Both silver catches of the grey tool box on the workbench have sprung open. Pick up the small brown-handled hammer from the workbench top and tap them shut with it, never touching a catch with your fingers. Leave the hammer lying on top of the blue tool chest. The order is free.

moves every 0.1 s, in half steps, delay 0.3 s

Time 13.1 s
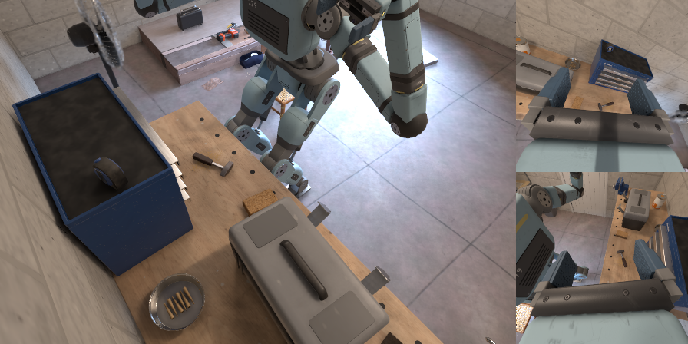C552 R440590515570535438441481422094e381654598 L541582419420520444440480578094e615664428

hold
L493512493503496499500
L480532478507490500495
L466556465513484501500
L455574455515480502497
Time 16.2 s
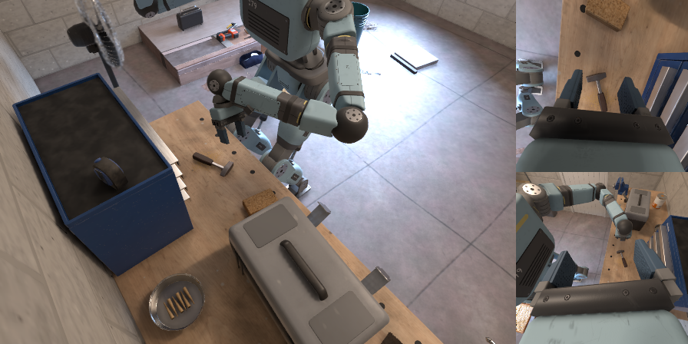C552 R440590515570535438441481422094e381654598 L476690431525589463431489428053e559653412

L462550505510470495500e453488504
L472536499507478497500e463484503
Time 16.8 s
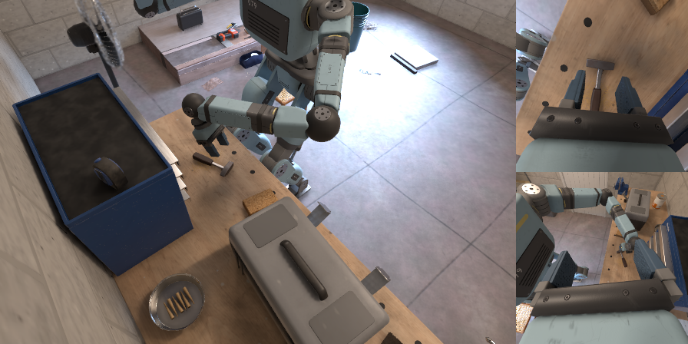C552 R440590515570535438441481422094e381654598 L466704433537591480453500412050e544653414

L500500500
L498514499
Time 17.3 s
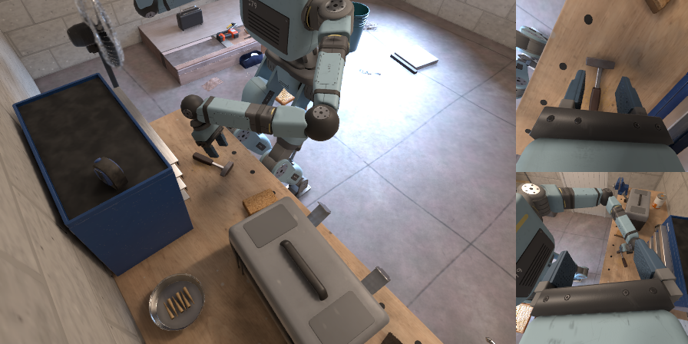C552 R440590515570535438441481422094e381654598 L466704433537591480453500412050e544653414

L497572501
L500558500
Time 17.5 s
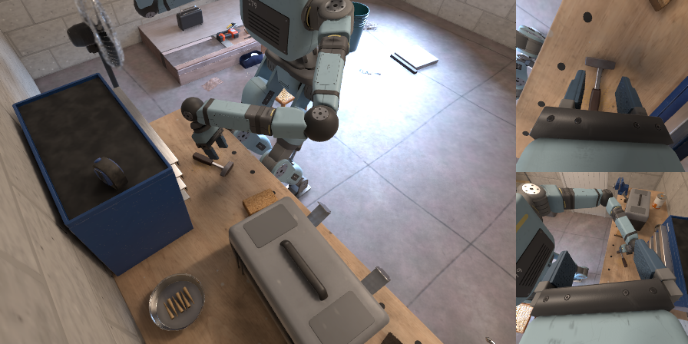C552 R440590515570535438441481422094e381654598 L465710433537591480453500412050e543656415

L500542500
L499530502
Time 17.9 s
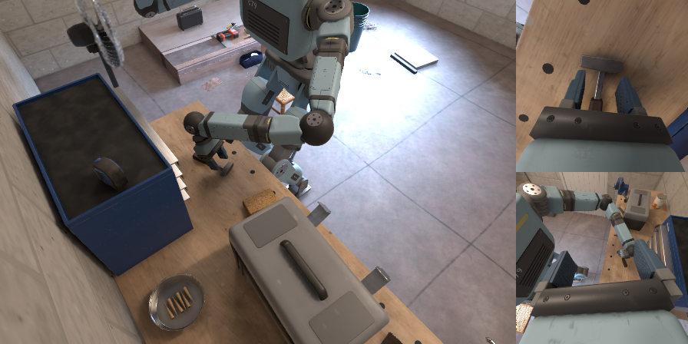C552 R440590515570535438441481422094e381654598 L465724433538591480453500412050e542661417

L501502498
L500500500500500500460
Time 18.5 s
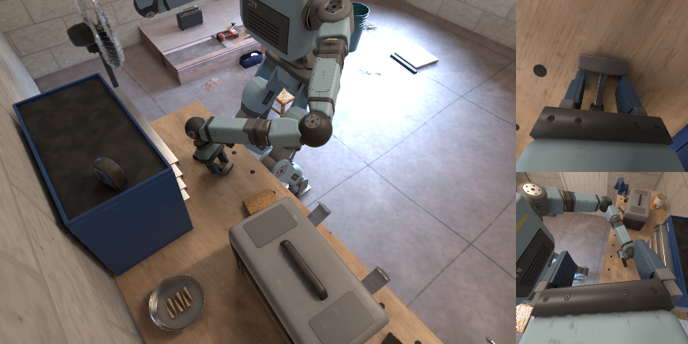C552 R440590515570535438441481422094e381654598 L465727433537591480453500412040e541662417

hold
hold
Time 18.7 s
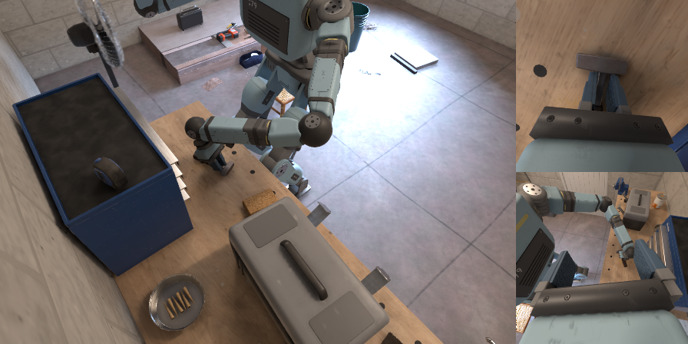C552 R440590515570535438441481422094e381654598 L465727433537591480452500412012e541662417

hold
L500476500503500499500
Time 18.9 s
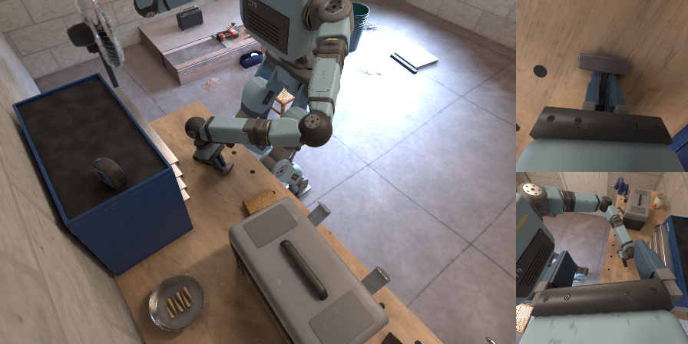C552 R440590515570535438441481422094e381654598 L465727433537591480453500412012e541662417

L499452502508500503500
L500430504525502509500
L505420508545506511500
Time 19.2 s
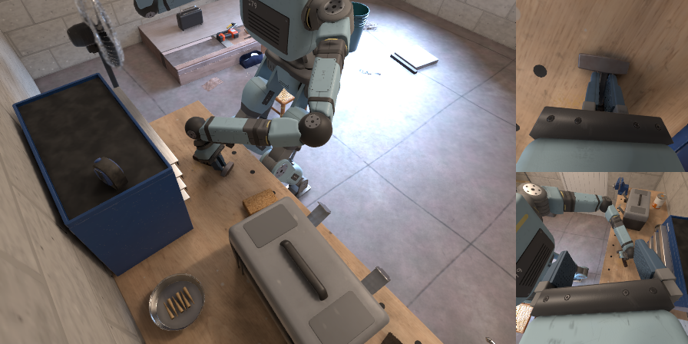C552 R440590515570535438441481422094e381654598 L465727433537591480453500412012e542662417

L524420503553506514500e563474482
L547430501555506513500e583478483
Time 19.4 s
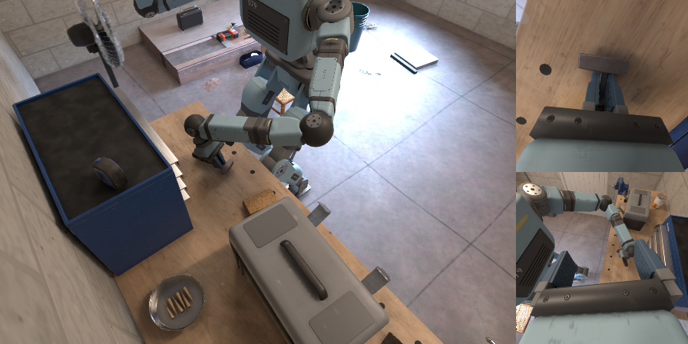C552 R440591515570535438441481422094e381654598 L465721434536592485452504412012e545659415

L570440497555506513500e602482488
L587446493552506515500
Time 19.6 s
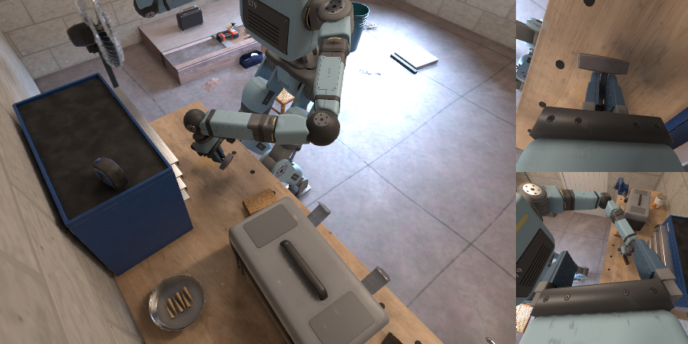C552 R440590515570535438441481422094e381654598 L466711434531595501450518415012e551657413

L588450491546500524500
L585454492541494532500
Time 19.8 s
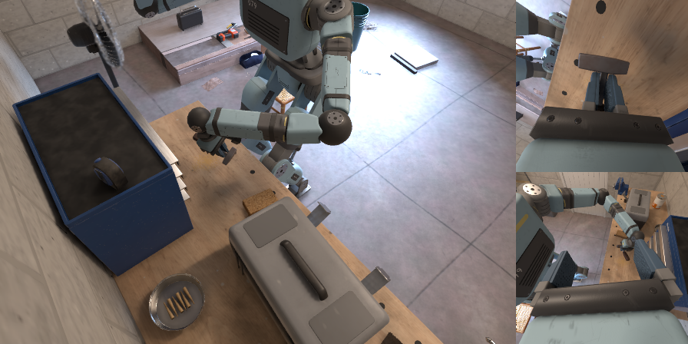C552 R440591515570535438441481422094e381654598 L472704434526594520447532422012e562655412

L585456489533490542500
L584454486528486546500
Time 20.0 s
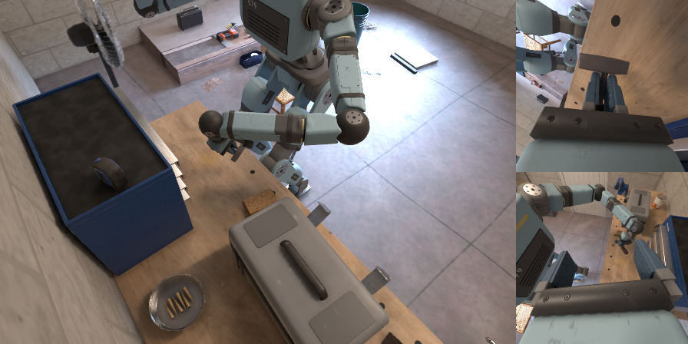C552 R440590515570535438441481422094e381654598 L481699433520591537443542430012e576653412

L585456484527484547500
L583460483526482549500
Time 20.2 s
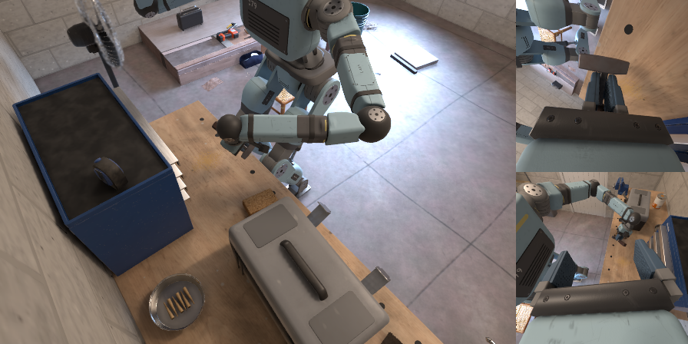C552 R440591515570535438441481422094e381654598 L490694432507586550439543434012e591649414

L581462480528482550500
L580466477526482549500
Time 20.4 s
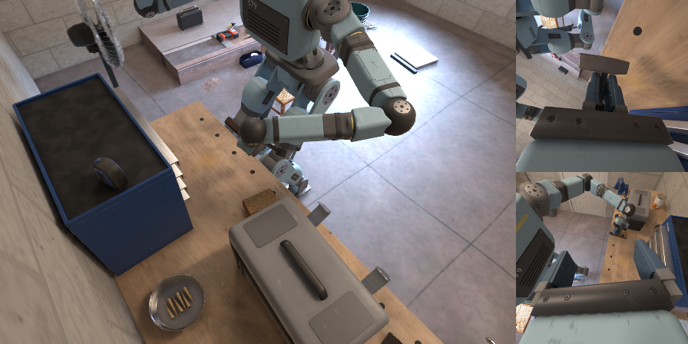C552 R440590515570535438441481422094e381654598 L500689431489580559435539435012e607643419

L576474472514474546500
L573478470504464543500
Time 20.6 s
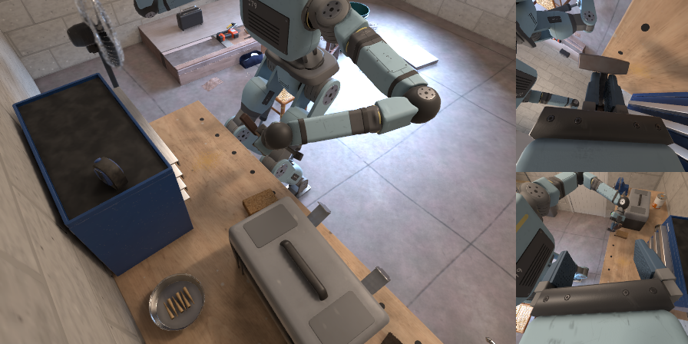C552 R440590515570535438441481422094e381654598 L509685429470570565433533434012e621635425

L571482469501460540500e569426571
L569486465499458539500e559450567
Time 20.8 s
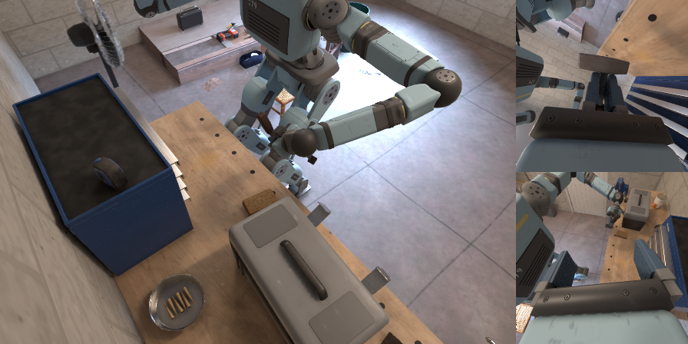C552 R440590515570535438441481422094e381654598 L517682426453557568432526431012e631625432

L566492461499458539500
L567496459499458539500
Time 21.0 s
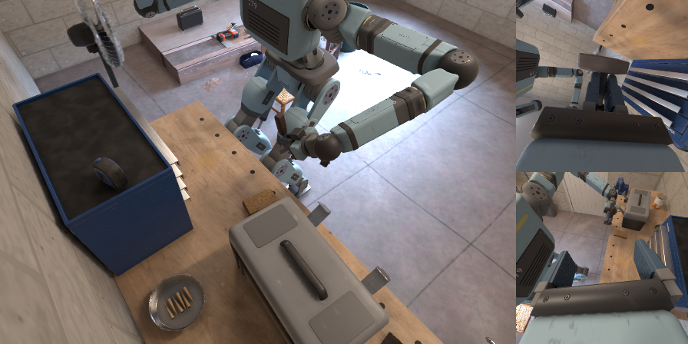C552 R440590515570535438441481422094e381654598 L525680423435547560440517422012e638617439

L568500455497458538500
L569502449497456536500
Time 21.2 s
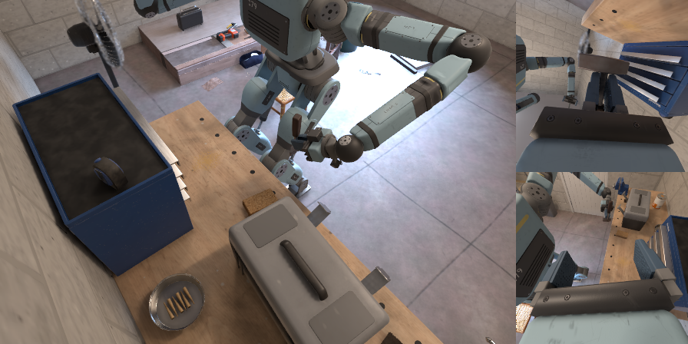C552 R440590515570535438441481422094e381654598 L532678419420537548452508413012e644613446

L568508439498452522500e534514544
L564512431502446508500
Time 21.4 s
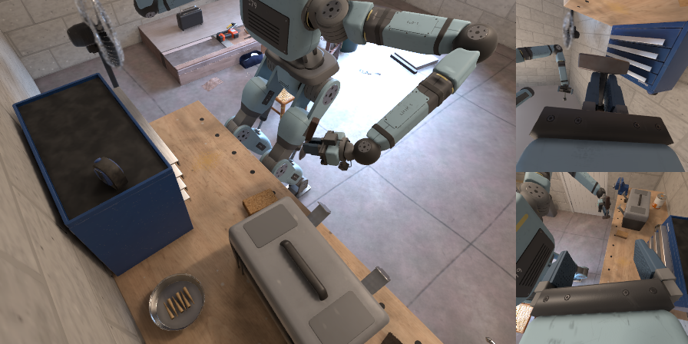C552 R440591515570535438441481422094e381654598 L540678414409524534466502406012e648612452

L555516426503442502500
L547520421502442501500
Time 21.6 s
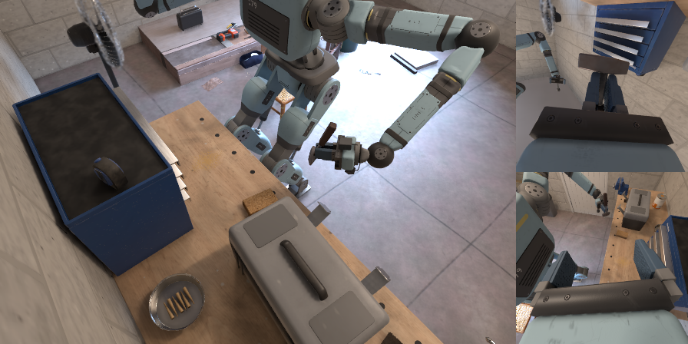C552 R440590515570535438441481422094e381654598 L548679408402513517483497402012e652614456

L539522414502442501500
L532524414502446501500
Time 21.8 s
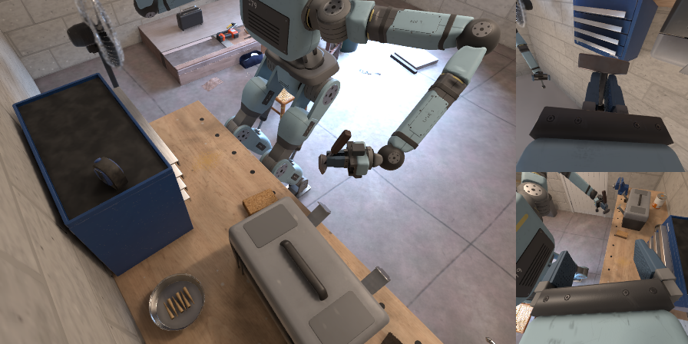C552 R440590515570536438441481422094e381654598 L555681400401511496504498400012e655615461

L520520430502458501500e511554512
L509512451502470501500
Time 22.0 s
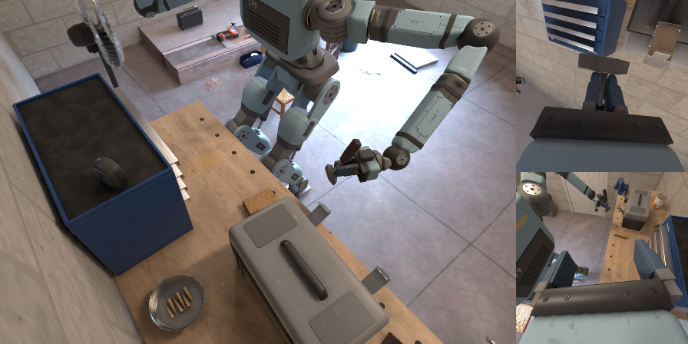C552 R440590515570535438441481422094e381654598 L559683391404511474526499403012e657619463

L503504476
L499498494500496500500
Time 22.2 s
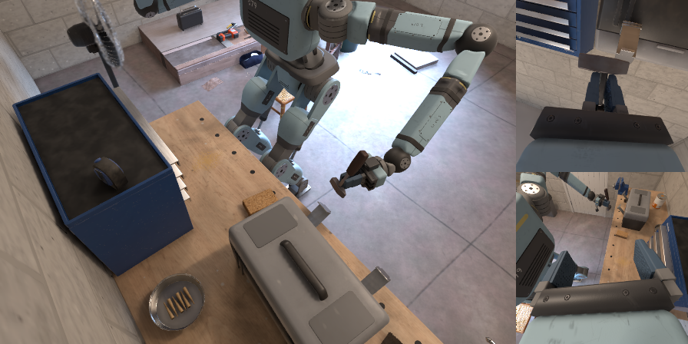C552 R440590515570536438441481422094e381654598 L563686382411510456544499410012e658625464

hold
hold
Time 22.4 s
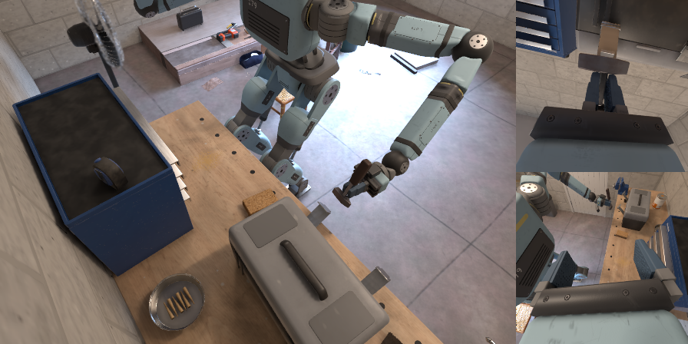C552 R440590515570536438441481422094e381654598 L564688377415510448552500415012e658628464

L498498499499500502500
hold
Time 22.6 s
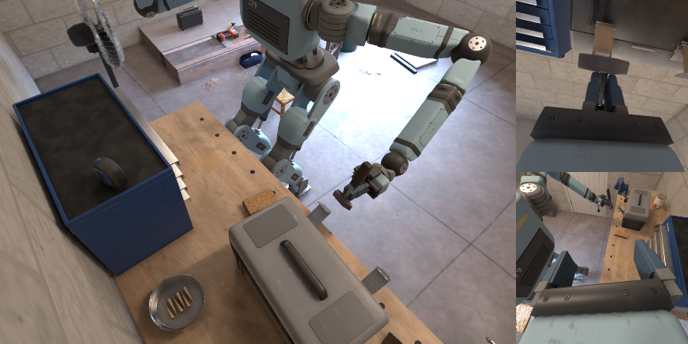C552 R440590515570535438441481422094e381654598 L564688377416511448553500415012e658628465

L483502489
L451508472497500501500
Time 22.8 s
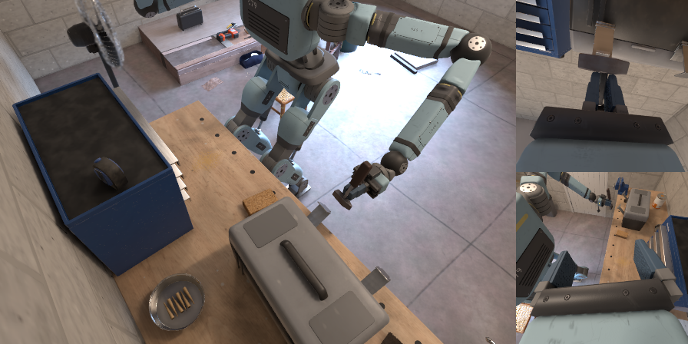C552 R440590515570535438441481422094e381654598 L564687377416511448553500415012e658628464

L435494460
L436464458
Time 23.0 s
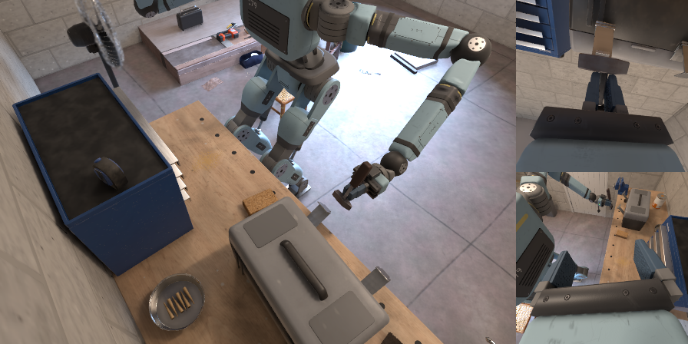C552 R440590515570535438441481422094e381654598 L563688377416510447553500415012e657629463

L444446465
L447450472
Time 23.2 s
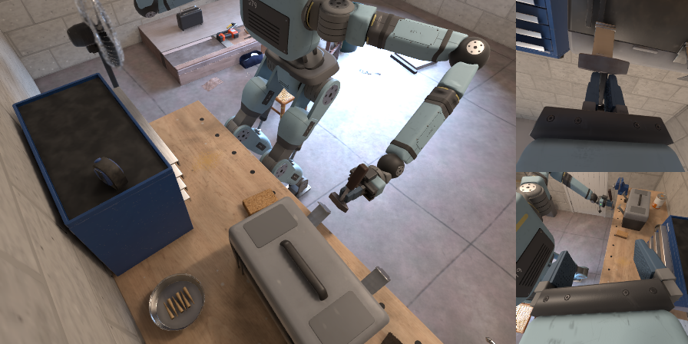C552 R440590515570535438441481422094e381654598 L557688373415509447553500415012e654632457

L467460482
L498464499
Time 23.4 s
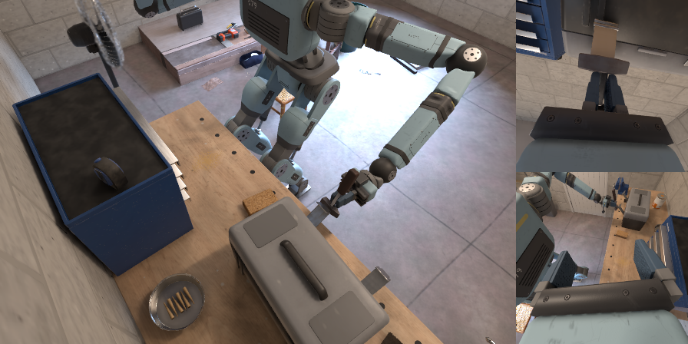C552 R440591515570536438441481422094e381654598 L550684368416510447553500415012e652632454

L509458505
L490444496
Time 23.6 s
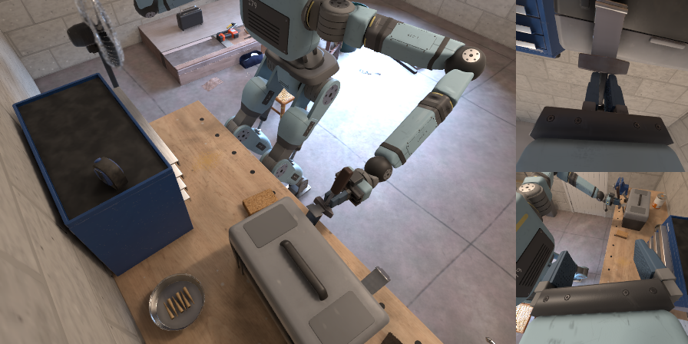C552 R440590515570535438441481422094e381654598 L545679366415510447553499415012e650632452

L460452477
L437480461
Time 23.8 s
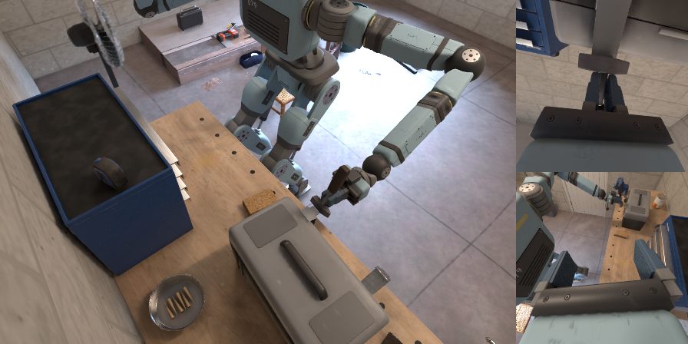C552 R440591515570536438441481422094e381654598 L546675366416510447553500415012e651630454

L441512459e460526451
L460538473
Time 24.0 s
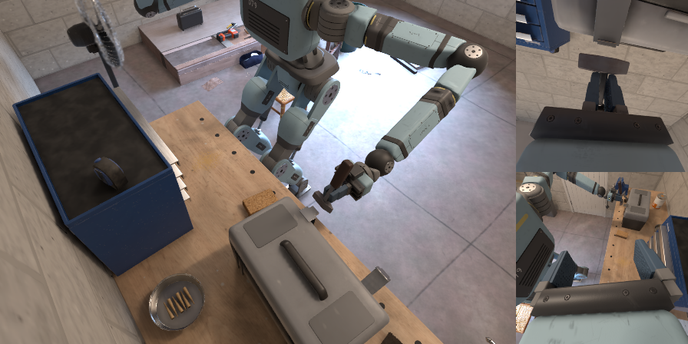C552 R440590516570535438441481422094e381654598 L543669365416509447553499415012e650630451

L474552484
L478556486
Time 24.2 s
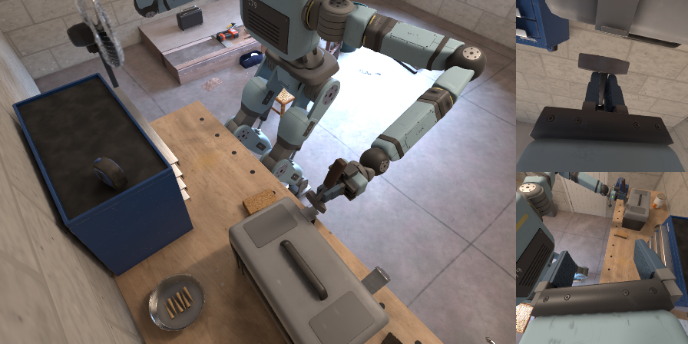C552 R440591515570535438441481422094e381654598 L536668360415510447553499415012e645632446

L485540493
L501512498
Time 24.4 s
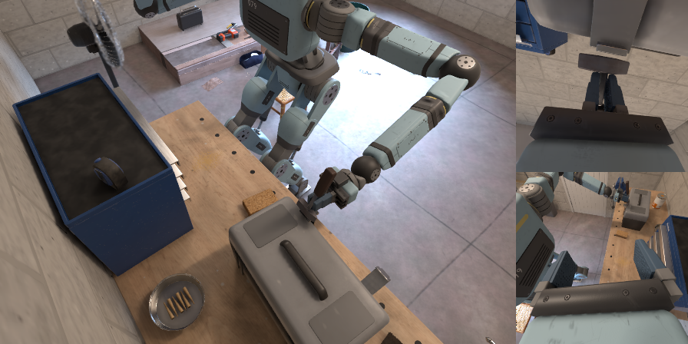C552 R440591515570536438441481422094e381654598 L532673357415509447553500415012e642634442

L516484505
L530458516
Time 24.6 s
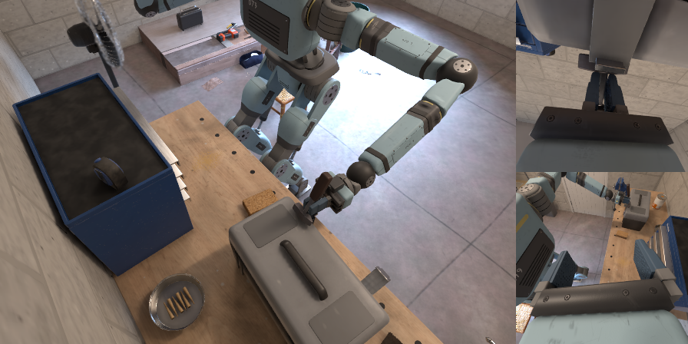C552 R440590517570535438441480422094e381654598 L530673357415505447553499415012e640634440

L551448520
L575468509499500502500
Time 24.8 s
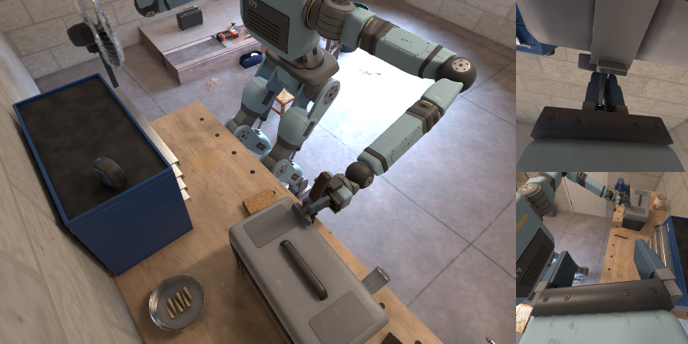C552 R439591515570535438440481422094e381654598 L531673357415508447553500415012e642634442

L590494492
L597510480
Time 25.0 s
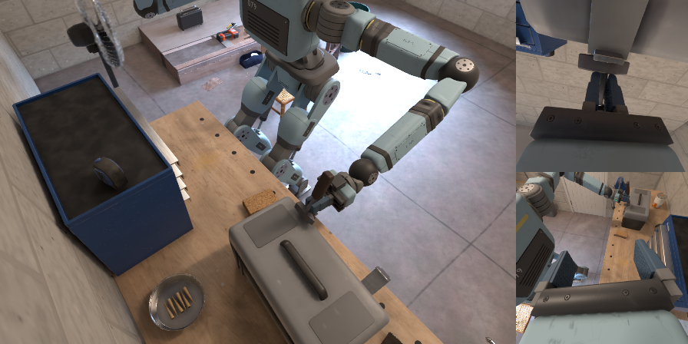C552 R440591514570536438441481422094e381654598 L535669358416510447553500415012e646632447

L600518475
L600522472
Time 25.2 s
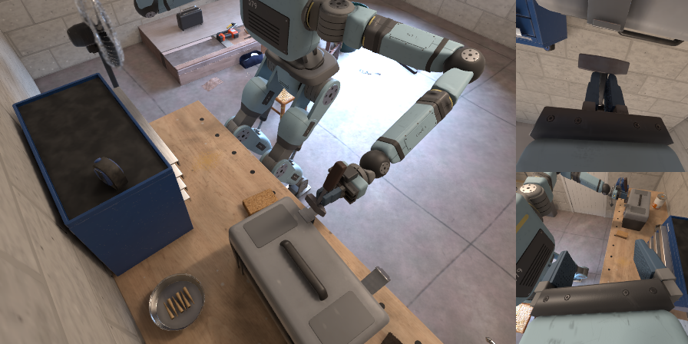C552 R440590516570535438441481422094e381654598 L544666359416509447553500415012e649627451

L591532467e502496504
L584544460
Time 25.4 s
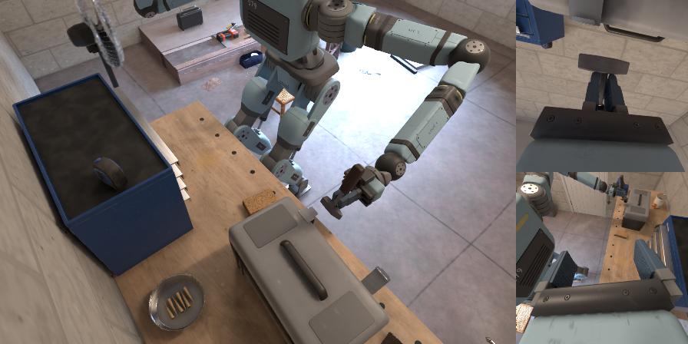C552 R440591515570536438441481422094e381654598 L555668356415509447553500415012e651623453

L581550453
L579552452
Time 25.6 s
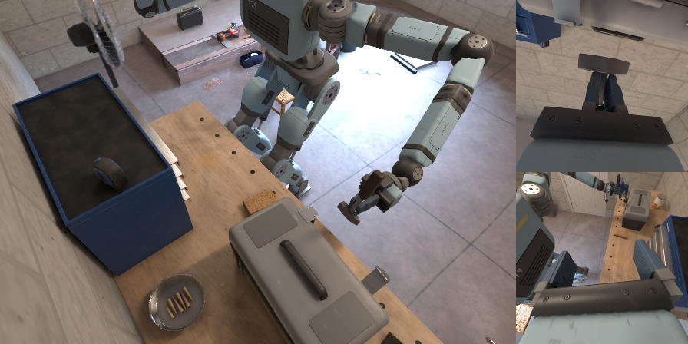C552 R440590515570535438441481422094e381654598 L565671353415509448553500415012e651622454

L573548446
L562544437
